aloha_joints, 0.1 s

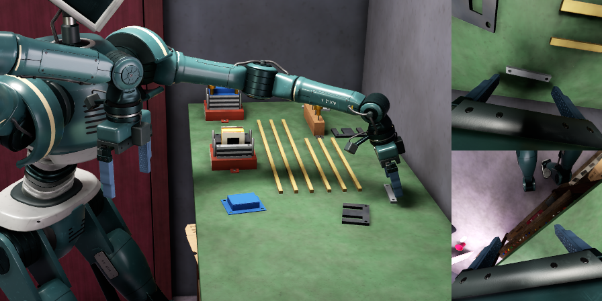R joints -20 133 42 134 -50 73 -118, 291 -198 1051, 0 0 -100, 0 100 0, 110. L joints 74 40 -73 41 -111 68 -153, 649 459 837, 28 13 -95, -42 91 0, 107. Torso joints 358. Base. Camera 985 -1203 1623, -40 83 -39, 90 44 0
[1.286, 0.695, -1.279, 0.716, -1.933, 1.188, -2.677, 0.97, -0.345, 2.325, 0.738, 2.344, -0.879, 1.266, -2.067, 1.00, 0.358, 0.000, 0.000, 0.000]

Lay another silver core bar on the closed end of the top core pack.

[1.283, 0.697, -1.280, 0.720, -1.934, 1.182, -2.671, 0.97, -0.345, 2.325, 0.738, 2.344, -0.879, 1.266, -2.068, 1.00, 0.358, 0.000, 0.000, 0.000]
